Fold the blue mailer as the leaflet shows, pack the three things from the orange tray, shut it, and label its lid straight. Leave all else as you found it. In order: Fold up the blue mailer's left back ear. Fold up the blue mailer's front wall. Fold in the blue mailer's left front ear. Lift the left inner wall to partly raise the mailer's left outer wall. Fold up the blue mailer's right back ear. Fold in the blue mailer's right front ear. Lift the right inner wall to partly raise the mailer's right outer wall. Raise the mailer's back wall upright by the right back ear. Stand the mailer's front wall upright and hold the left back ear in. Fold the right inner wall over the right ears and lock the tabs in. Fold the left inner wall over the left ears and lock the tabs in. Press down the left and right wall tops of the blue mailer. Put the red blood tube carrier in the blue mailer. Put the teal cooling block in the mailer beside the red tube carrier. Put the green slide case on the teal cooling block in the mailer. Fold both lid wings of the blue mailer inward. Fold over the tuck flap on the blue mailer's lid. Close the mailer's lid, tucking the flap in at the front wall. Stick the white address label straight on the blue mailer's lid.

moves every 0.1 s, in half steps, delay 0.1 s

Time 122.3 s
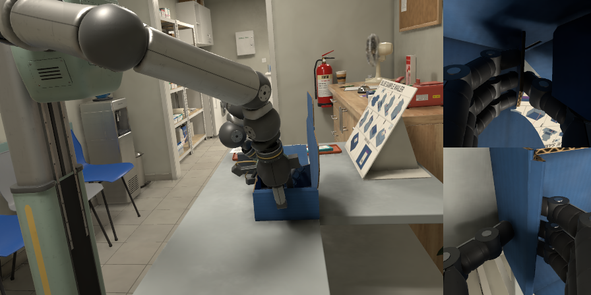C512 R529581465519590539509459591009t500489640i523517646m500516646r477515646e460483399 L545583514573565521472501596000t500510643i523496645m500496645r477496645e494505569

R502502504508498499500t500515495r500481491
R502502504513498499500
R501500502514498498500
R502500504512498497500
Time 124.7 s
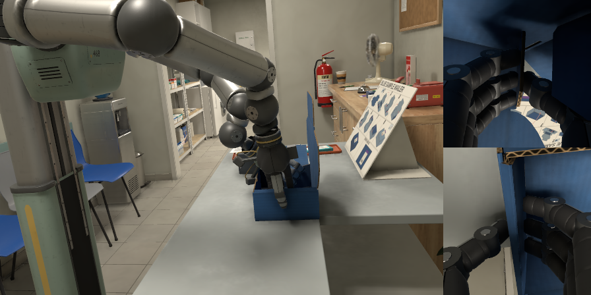C512 R529580465516598511514486598008t500486643i523513644m500512645r477511644e470479410 L545583514573565521472501596000t500510643i523496645m500496645r477496645e494505569

R499506498536494493500
R502506499533496495500t500519492i500487494m500483492r500481490
R503504501526498495500
R501504502523498497500
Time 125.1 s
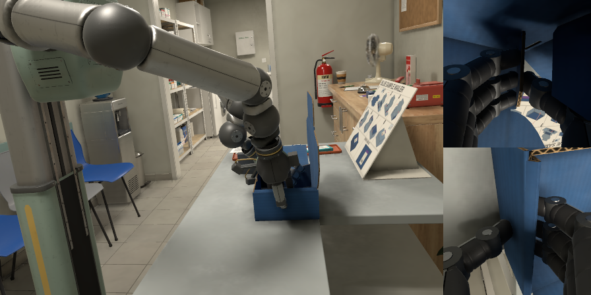C512 R529580465519591536509462592007t500488642i523514646m500513646r477513645e461483399 L545583514573565521472501596000t500510643i523496645m500496645r477496645e494505569

R502504504518498497500t500517494i500486494m500482491r500479489
hold
Rt500515495i500485493
hold
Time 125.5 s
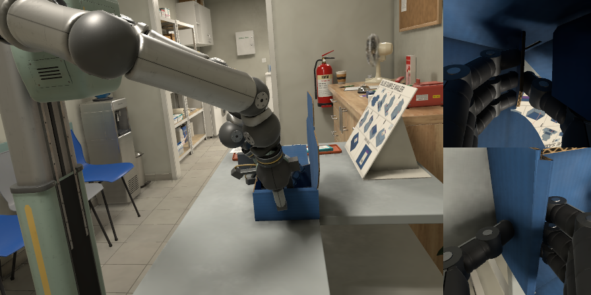C512 R529581464520586546507452587007t500489641i523515646m500514647r477513646e457486396 L545583514573565521472501596000t500510643i523496645m500496645r477496645e494505569

hold
R501502508488502503500e519488514
R502500510474504505500
R503500512467504505500
R503502512466506506500
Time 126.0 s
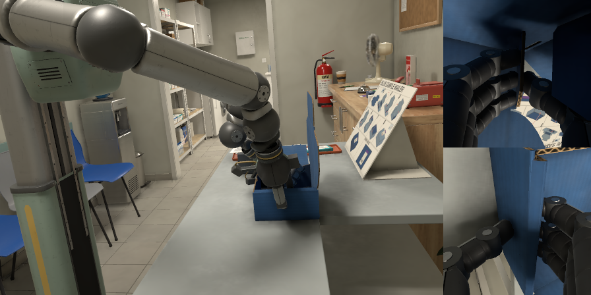C512 R529580465519591537509461592007t500488642i523514646m500513646r477513646e461483399 L545583514573565521472501596000t500510643i523496645m500496645r477496645e494505569

R503502512464506507500
R502502510464506507500t500518493i500488495
R502504510464506507500
R501504508464506507500t500521491i500490496m500486493r500482490
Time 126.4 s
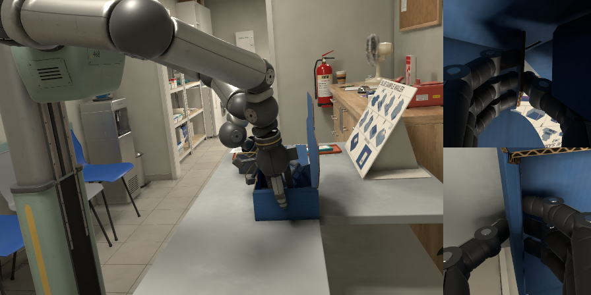C512 R529580465516598511514487598007t500486644i523512645m500511645r477510644e471479411 L545583514573565521472501596000t500510643i523496645m500496645r477496645e494505569

R501504508464506507500
R501504508469504504500
R502504504494500500500t500523489i500493497m500488495r500485492
R499502498520498496500e482496453
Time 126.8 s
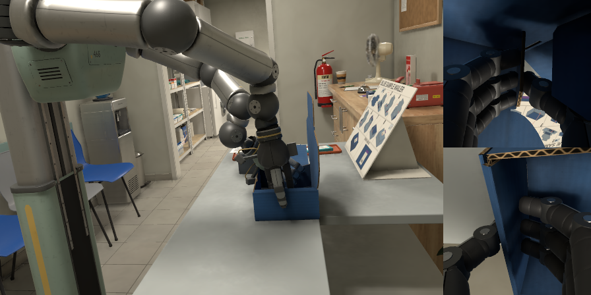C512 R529580466512598484517513598008t500483645i523510644m500509644r477508643e479478426 L545583514573565521472501596000t500510643i523496645m500496645r477496645e493506569

R500504494534496494500t500525488i500494498m500490496
R500504494537496495500
R500504496537496495500
R500506496538496493500t500522490m500487494
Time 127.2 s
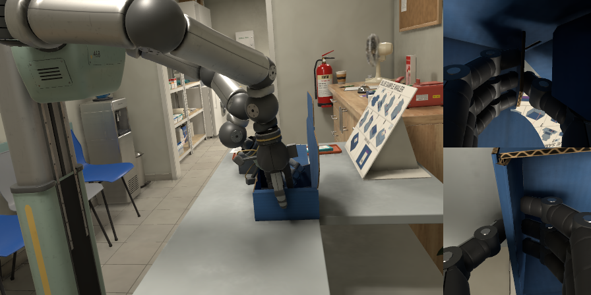C512 R529580466515599505515493599007t500485644i523511645m500510645r477509644e473478414 L545583514573565521472501596000t500510643i523496645m500496645r477496645e493505569

R501506497538496493500i500491496r500483491
R501506497536496493500
R502504499533496495500
R500504500526496495500t500519492i500489495m500485492r500481490
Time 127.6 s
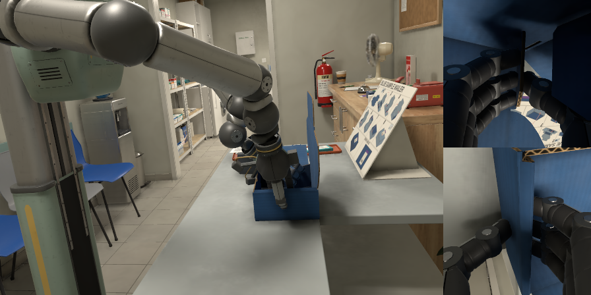C512 R529580465519593531510466594006t500487643i523512645m500511646r477511645e463482401 L545583514573565521472501596000t500510643i523496645m500496645r477496645e494505569

R501504502523498497500
R502504504518498497500t500517493i500488494
Rt500516494m500483491r500479488
hold
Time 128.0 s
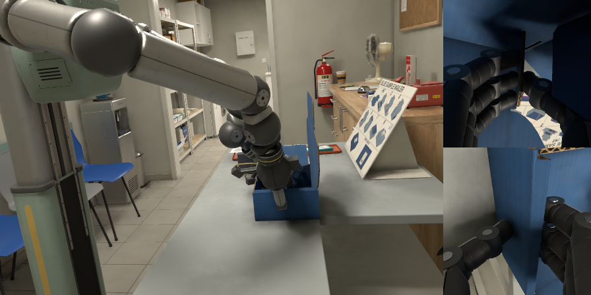C512 R529581464520586546507452587006t500489642i523513646m500513646r477512645e457485396 L545583514573565521472501596000t500510643i523496645m500496645r477496645e494505569

hold
R501502508492502501500t500511497i500491495m500487493r500484491
R501502508480504504500t500506499i500494497m500490495r500487493
R502502510474504505500t500504500i500496498m500492496r500490495
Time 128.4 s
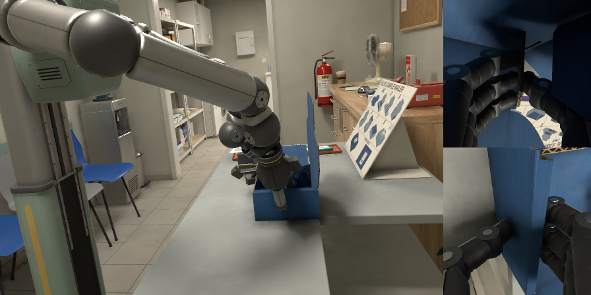C512 R529580464520588543507455589006t500489642i523513646m500512646r477512645e458485397 L545583514573565521472501596000t500510643i523496645m500496645r477496645e494505569

R501504508472504505500t500502501i500497499m500494497r500492497
R501504508468506507500t500502500i500499499r500494497e544480549
R501506508466506506500t500502500m500495498r500495498
R501506508464506507500t500502500i500501500m500496498
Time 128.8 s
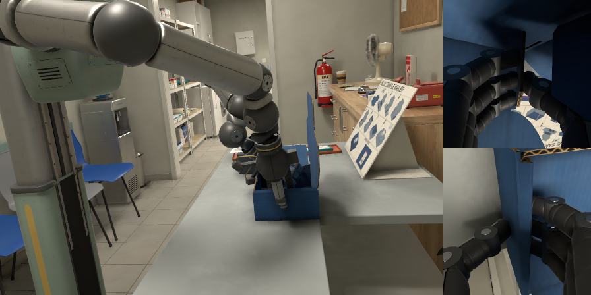C512 R529580465518596523512475596008t500486643i523513645m500512646r477512645e466481405 L545583514573565521472501596000t500510643i523496645m500496645r477496645e493505569

R500508506464506507500t500502500m500497499r500497499
R500512506464504507500m500498500
R500514506467504505500m500499500r500499500
R502510504480504504500t500503499i500501500
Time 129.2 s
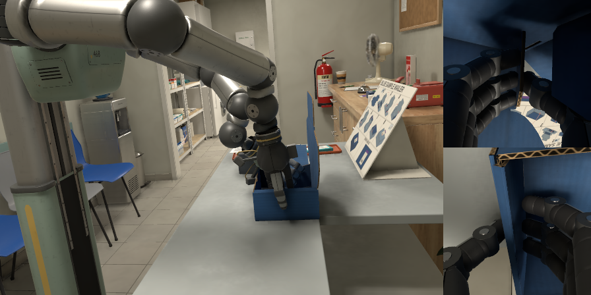C512 R529581466514599497516501599010t500484644i523514645m500511645r477511644e476479419 L545583514573565521472501596000t500510643i523496645m500496645r477496645e493505569

R500506500m500499500
R499506498498500501500r500500501
Rm500501500
R499506498499500498500 L496520506501502502500t500479489i500510496m500510496r500510496
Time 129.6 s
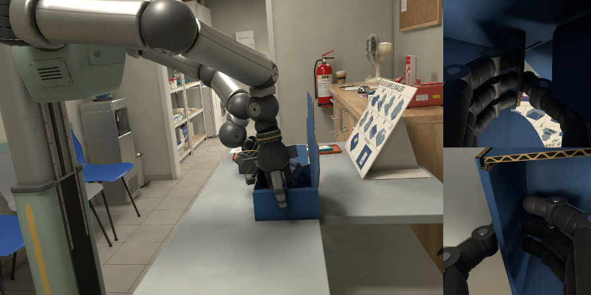C512 R529582466513598488517510598011t500483645i523515645m500512645r477511644e478479426 L545583514573565521472501596000t500510643i523496645m500496645r477495645e493505569

R497504497505498491500 L497514512501516502500t500493497i500503499m500503499r500504499
R492502497512496482500m500499500 L495506519501534502500t500501500i500500501m500499500r500499500
R488502497514496477500r500498499 L487492525501544502500i500500499
R486500497514496477500 L475472528501546502500i500500499r500499500
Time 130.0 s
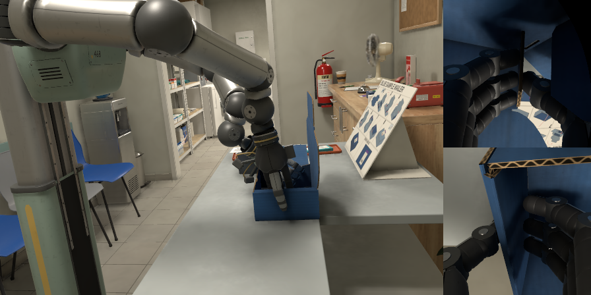C512 R529582466520598492516505599012t500483645i523515645m500513645r477512646e476479419 L545583515575565512484501599000t500511644i523494645m500495645r477495645e497499575

R485498495514494477500 L458446524499540503500t500500499i500499499m500499499r500499499
R485498495514494477500 L452430514497532508500t500502500i500497500m500497500r500497500e512398554
R490498496508498484500 L467426484492526523500t500508500i500491500m500490500r500490500e505410543
L486426452487522540500t500514500i500487501m500486501r500484500e500424535
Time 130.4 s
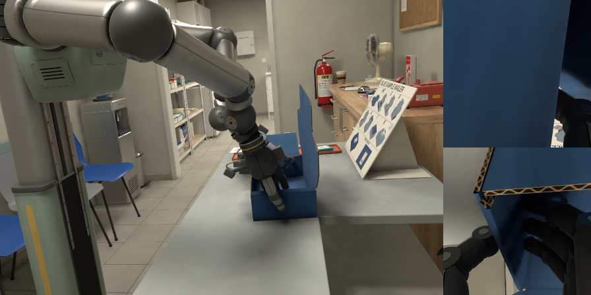C512 R527582466536593503512492599012t500483645i523515645m500513646r477512645e467481406 L538573519573567489514502599002t500513644i523493645m500493645r477493645e502476589

R500500500 L501434430482520551500t500514501i500485501m500485501r500484501e499444522
L508446421478520551500t500513501i500486501m500487501r500487501e501462508
L511464413476520545500t500507501m500491501
L513482408476520536500i500495501
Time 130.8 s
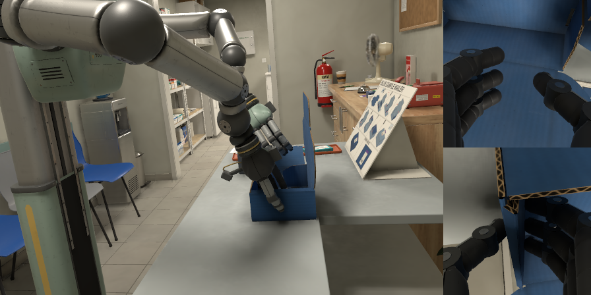C512 R527582466539592504511490599013t500483645i523516645m500514646r477512645e466481404 L536560505545584469526521594032t500526644i523477646m500477646r477476646e502463594

L513496408476518532500t500501500
L515502407476516530500e508532447
L515504407475516528500e507536439
L514502414476514525500e505540435
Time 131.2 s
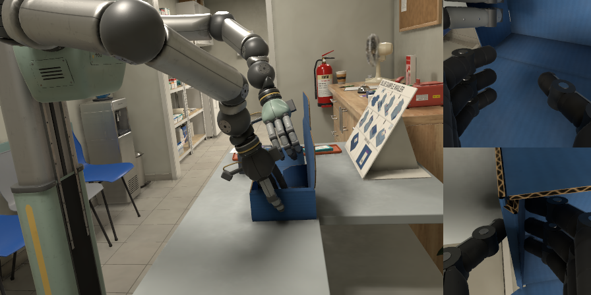C512 R527582465539592504512490599013t500483645i523516645m500514646r477512645e466481404 L539558484518585450530543585040t500530645i523472647m500472647r477473646e503467586

L507502449485508515500e502526458
hold
L497498503498500501500
hold
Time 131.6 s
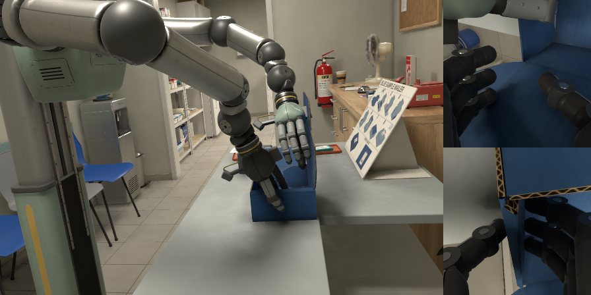C512 R527582465539592505512490599013t500483644i523516645m500514646r477512645e466481404 L541558472504580440530556577040t500530645i523472647m500472647r477473646e504472578

hold
hold
hold
R497498499
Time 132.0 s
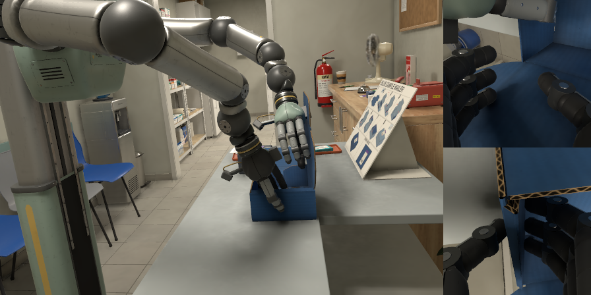C512 R527582465539592504512490599013t500483644i523516645m500514646r477512645e466481404 L541558472504580440530557577040t500530645i523472647m500472647r477473646e504472578

R496496500
hold
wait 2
Lt500496501i500501501m500501501r500500501
Lt500482503i500500505m500499505r500505503
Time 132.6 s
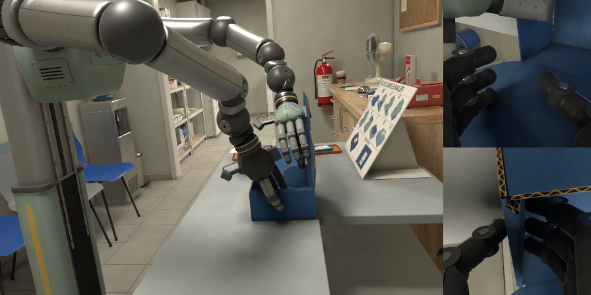C512 R526582465539592504512490599013t500483644i523516645m500514646r477512645e465481404 L541559472504580440530557577040t500530645i523472647m500472647r477473646e504472578

Lt500460500i500511507m500512507r500512508
Lt500443490i500517507m500518507r500514508
Lt500445482i500517504m500518504r500510506
Li500512501r500511501
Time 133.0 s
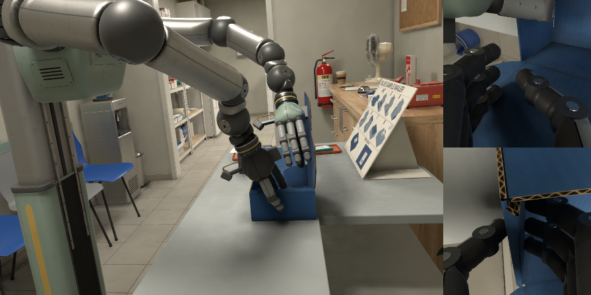C512 R526582465539592504512490599013t500483644i523516645m500514646r477512645e465481404 L541559472504580440530557577003t500499648i523478655m500478655r477479654e504472578

Lt500474483i500507499
Lt500486490i500505499m500512499r500507498
Lt500492492i500508492m500527490r500508492
Lt500507499i500505476m500525475r500506476
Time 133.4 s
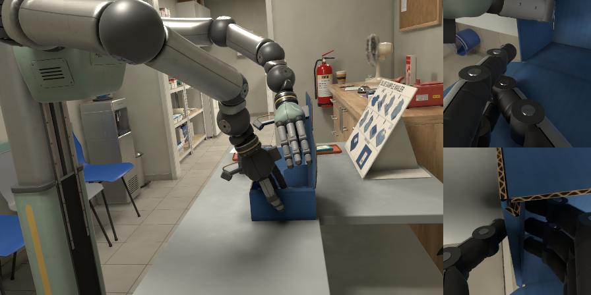C512 R527582465539592504512490599013t500483644i523516645m500514646r477512645e465481404 L541559472504580440530557577000t500480643i523490655m500469658r477489655e504472578

Lt500516500i500501460m500518458r500500461
Lt500519500i500490463m500513457r500492462
Ri500498500m500499500 Lt500520504m500514465r500491480
Lt500510501m500506481r500494494
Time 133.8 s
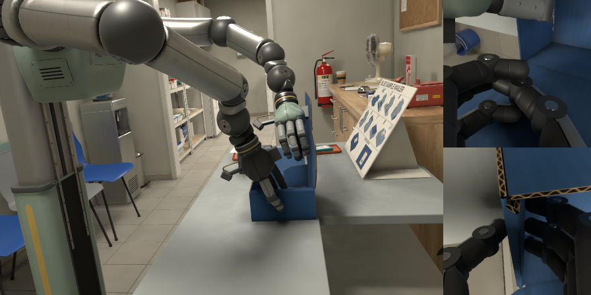C512 R526582465539592504512490599013t500483644i523516645m500514646r477512645e465481404 L541559472504580440530557577000t500491642i523497617m500480629r477496618e504472578

Lt500506501i500496497m500500494r500497497
Lt500502501
L497508493m500501499
L492526475
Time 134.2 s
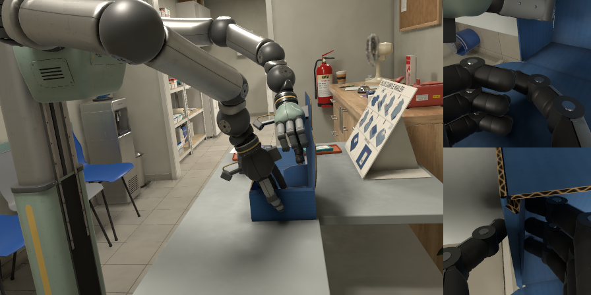C512 R526582465539592505512490599013t500483644i523515646m500514646r477512645e465481404 L541559472504580440530557577000t500501643i523489608m500487610r477489609e504472578

L489538463
L488540462t500499500m500501499
L491536469
L493530483
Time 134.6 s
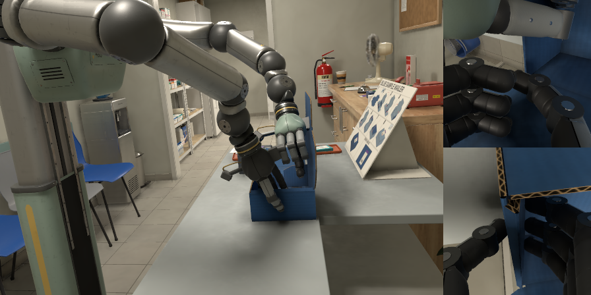C512 R526582465539592505512490599013t500483644i523515646m500514646r477512645e465481404 L539566465503580440529557577000t500502644i523489608m500487609r477489609e503477570

L497524493t500499501m500501500
L498518501m500501500
L497514503t500500501
Ri500497499 L497518503t500502502
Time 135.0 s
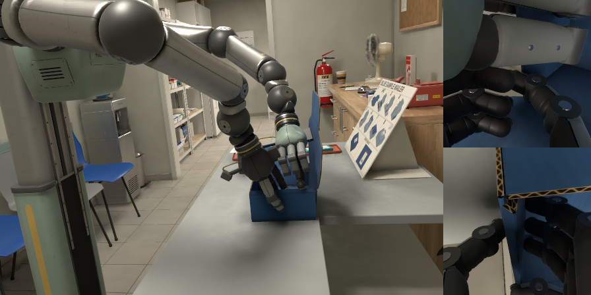C512 R526582465539592504512490599013t500483645i523516646m500514646r477512645e465481404 L539571463504580440530557577000t500498643i523489608m500488609r477489609e502481566

L495522504t500505503
Rr500499500 L495526504
L493528505t500508505
L493530505t500509506
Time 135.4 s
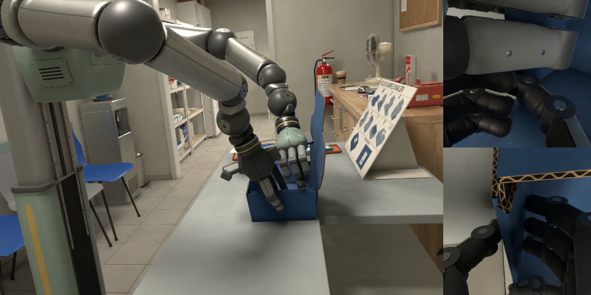C512 R526582465539592504512490599014t500482645i523516646m500514646r477511645e465481404 L540573463504579439530557577000t500490639i523489608m500489608r477489609e502483566

R499500503i500498499r500501501 L493530503t500512508
Rm500498499 Lt500517511
Rt500506498 L490520502504502500500t500521513
Lt500523514
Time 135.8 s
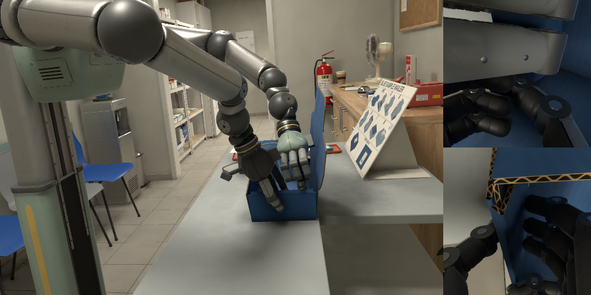C512 R526582465539592504512490599014t500481645i523515646m500513646r477512646e465481404 L540575463504579439530558576000t500484635i523489608m500489608r477489609e502484566

Rm500499500 Lt500526515
Rt500514495i500495498m500496499r500496498 L489514505t500528515
Rt500524489i500489496m500490496r500491496 L491502504t500530516
Rt500530484i500485494m500486494r500487494 L491492504t500531515
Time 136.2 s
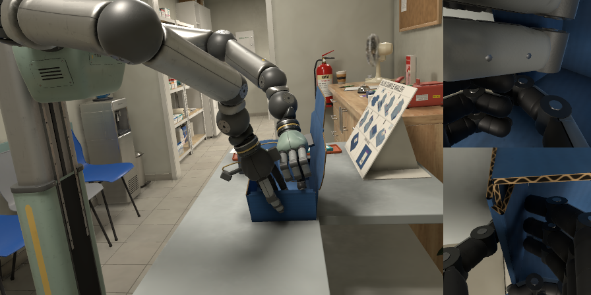C512 R526582465539592504512490599013t500482645i523515645m500513646r477512646e465481404 L540574463504579439530557576000t500486637i523489608m500489608r477489609e502484566

Rm500486494 L493484503t500531514
Rt500524487i500485494m500485494r500488495 L495482504t500530511
Rt500522488r500487494 L497482503t500527508e504484494
Ri500485494r500486494 L498488505
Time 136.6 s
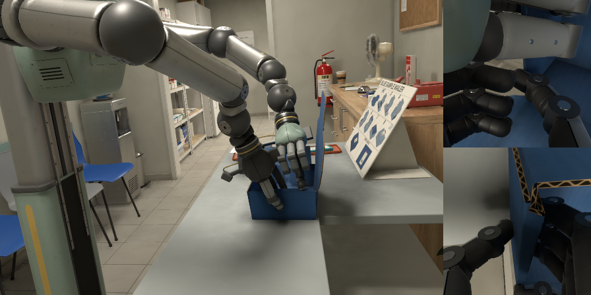C512 R527582465539592505512490599003t500490642i523512645m500511645r477510645e465481404 L539570463504580440530557577000t500504648i523489608m500489608r477489609e502481568

Rt500521489 Lt500516504
Lt500514502
Lt500512502
Lt500509501
Ri500487494m500485493r500484493 Lt500508501
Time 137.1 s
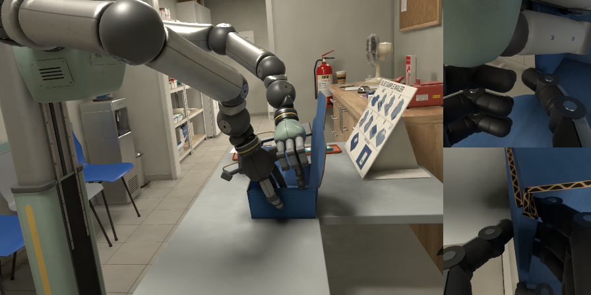C512 R527582466539592505511490599003t500490643i523511645m500511646r477511645e466481404 L538568463503580440530557577007t500514650i523489608m500489608r477489609e503479567

Lt500507501
Lt500506501
hold
Rt500516492i500489495m500487494r500488494 L502506510t500502501
Rt500512495i500491497m500489496r500490496 L504514514t500502501
Rt500509496i500493497m500491496 L504520514500500500500t500501501
Rt500507497i500494497m500492497r500491496 L502524514t500500501
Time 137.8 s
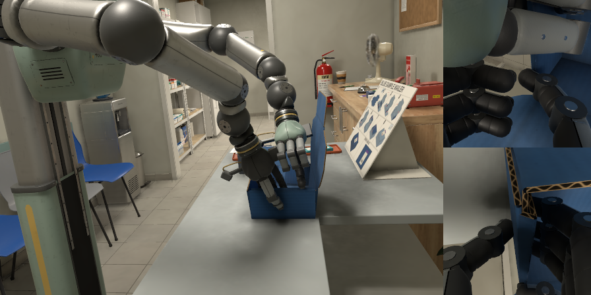C512 R527582466539592505511490599003t500489643i523511645m500511646r477511645e466481404 L539569463504580440530557577002t500509648i523489608m500489608r477489609e503479568

Rt500506497i500495497m500493497r500492496 L502528514502502499500t500499500
Rt500506498i500496498m500494497r500492497 L501528513t500500501
Rt500506498i500497499m500495498r500493497 L498528512
Rt500505498i500498499 L498530510t500508505
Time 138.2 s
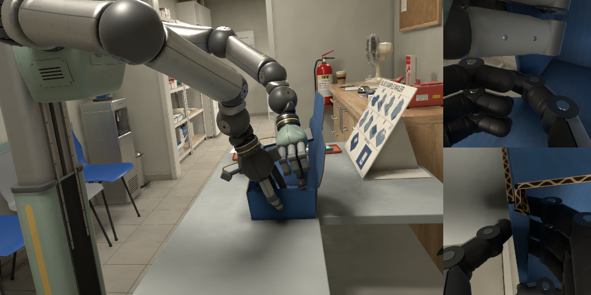C512 R526582466539592505511490599005t500488644i523510644m500510646r477510645e466481404 L540572465503579439531557576000t500495643i523489608m500489608r477489609e502481568

Rt500507498i500497499 L498530510t500509506
L496532510t500512507
Rt500506498 L496532510t500516509
Lt500519510
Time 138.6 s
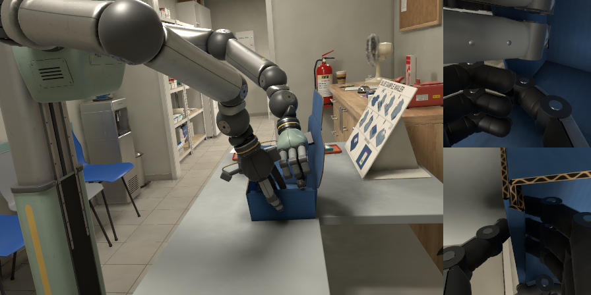C512 R526582465539592504511490599005t500487644i523510644m500510646r477510645e465481404 L541575466504579439531557576000t500485636i523489608m500489608r477489609e502483568

Lt500522512
Lt500525513
Lt500528515
Lt500529515
Lt500532516
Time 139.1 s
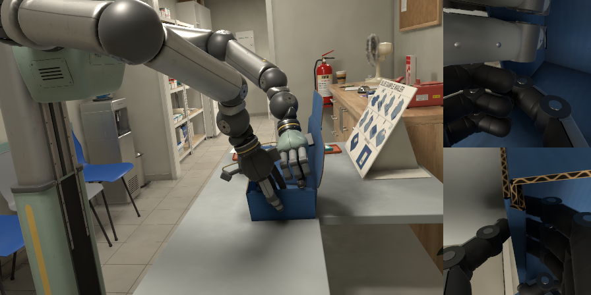C512 R526582465539592504511490599005t500487644i523510644m500510646r477510645e466481404 L541575466504579438531558575000t500485635i523489608m500489608r477489609e502484569

R501494497 Lt500533516
Lt500536516
Lt500537516
Lt500539516
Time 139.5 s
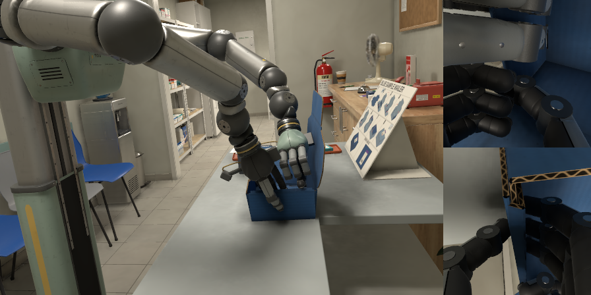C512 R526582465539592504511490599005t500487644i523510644m500510646r477510645e465481404 L540575466503579438532558575000t500487637i523489608m500489608r477489609e502483569

Lt500540516
Lt500540516
Ri500498500r500492497 Lt500541516
Lt500544516
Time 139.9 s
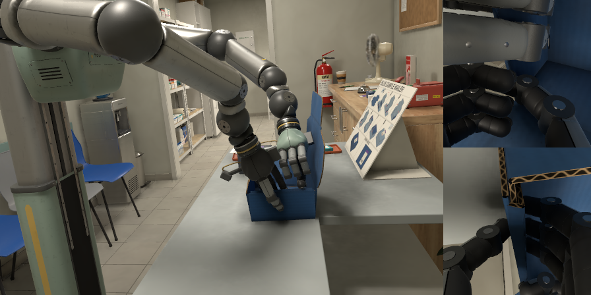C512 R526582465539592504511490599005t500487644i523510644m500510646r477511645e465481404 L540574466503578438532558575000t500489638i523489608m500489608r477489609e502483569

Lt500545516
Lt500544515
Lt500545514
Lt500544514
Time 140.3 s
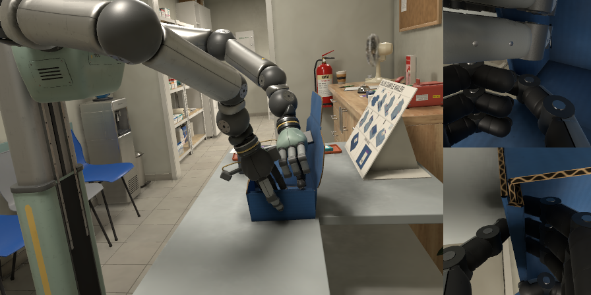C512 R526582465539592504511490599006t500487645i523510645m500510646r477511646e465481404 L540573466503578438532558575000t500492640i523489608m500489608r477489609e502483569

Lt500544514
hold
Rm500496499
Rt500503499i500499500m500498500r500497499 L498538512507498501500
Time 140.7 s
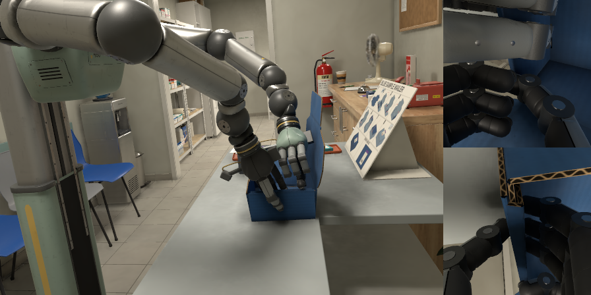C512 R526582465539592504511490599006t500487645i523510645m500510646r477511646e466481404 L540573466503578438532558575000t500492641i523489608m500489608r477489609e502483569

Rt500499500i500501500m500501500r500501500
hold
Rt500499500i500501500r500501500 Lt500543513
R500502500t500499500i500501500m500501500 L498540510
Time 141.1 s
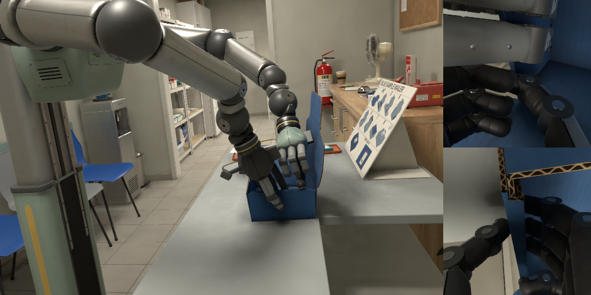C512 R526581465539592504511490599008t500486645i523511645m500512646r477512646e465481404 L540573466503578438531558575000t500493642i523489608m500489608r477489609e502483569

Rt500498500i500502500m500502500r500502500 Lt500542513
hold
Lt500541513
Rt500499500i500502501m500502500r500501500
Rt500499500i500502501r500501500
Rt500499500i500502501m500502500r500501500 Lt500541513
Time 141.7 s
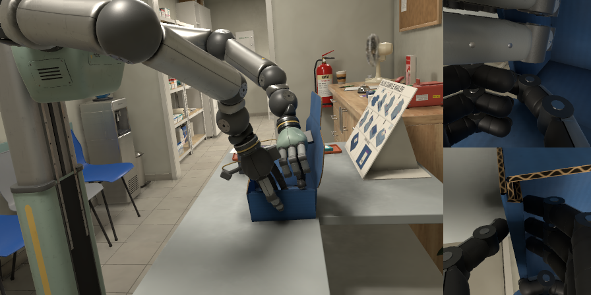C512 R526581465539592504512490599013t500484645i523514646m500514646r477515646e466481404 L540573466503578438531558575000t500492641i523489608m500489608r477489609e502483569

Rr500501500
Ri500501500 Lt500540512
Ri500501500
Lt500539513
Lt500535513
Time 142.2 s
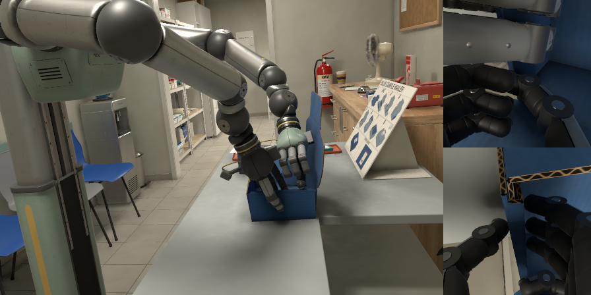C512 R526581465539592504512490599015t500483645i523515646m500516646r477516646e466481404 L540574466503578438531558575000t500491640i523489608m500489608r477489609e502483569

hold
Lt500535513
hold
R502504499
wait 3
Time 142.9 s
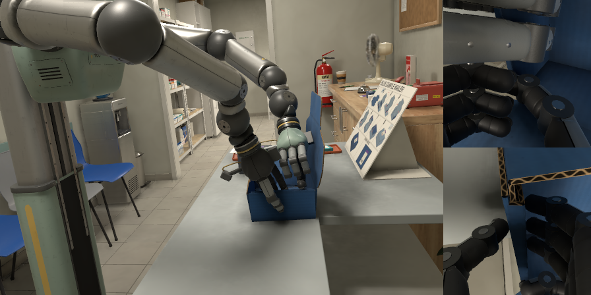C512 R526582465539592504512490599015t500483645i523516646m500516646r477516646e465481404 L540574466503578438531558575000t500491640i523489608m500489608r477489609e502483569

L493520505507498501500
L494508502507494501500t500536514
L496498500504494500500t500536513
L496490502504494498500t500534511
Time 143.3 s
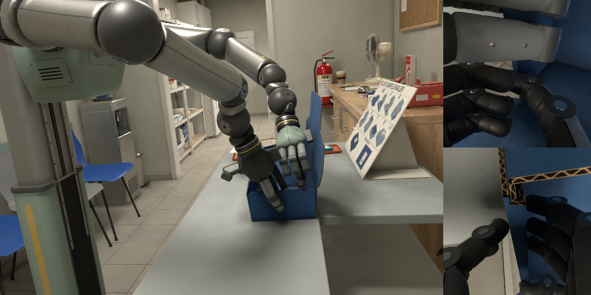C512 R527582465539592504512490599015t500483645i523516646m500516646r477516646e465481404 L540572465504579439529557577000t500497644i523489608m500489608r477489609e502482569

L495476515t500533508e504478514
L492464527503498501500t500526505e506468526
L491452534
L490448528t500494498
